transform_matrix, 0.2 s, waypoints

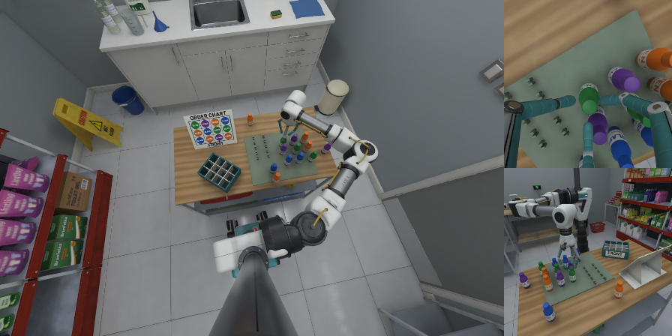R 582 -364 939, 0 0 -100, -89 -45 0, 42, tips 0 -27 199, 24 14 200, -23 14 200. Base. Camera 62 -23 1855, 36 -8 -93, -24 -97 0
matrix: 0.451 -0.893 -0.001 0.582 -0.893 -0.451 0.000 -0.364 -0.001 0.001 -1.000 0.939; gripper: 0.042; thumb: 0.000 -0.027 0.199; index: 0.024 0.014 0.200; middle: -0.023 0.014 0.200
base: 0.000 0.000 0.000

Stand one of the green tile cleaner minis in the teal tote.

matrix: 0.450 -0.893 0.000 0.582 -0.893 -0.450 -0.001 -0.364 0.001 0.001 -1.000 0.934; gripper: 0.040; thumb: 0.000 -0.025 0.199; index: 0.021 0.012 0.200; middle: -0.021 0.012 0.200
